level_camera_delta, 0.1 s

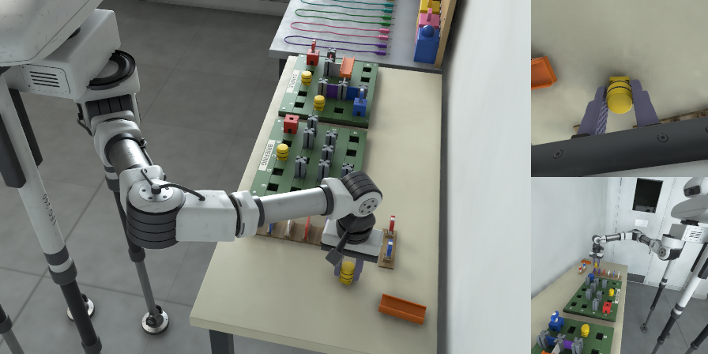R 168 956 734, 0 100 0, -95 0 31, 28. Base. Camera 1807, 0 69 73, 100 0 0

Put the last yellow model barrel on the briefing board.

R500494500500500500472 B500500500
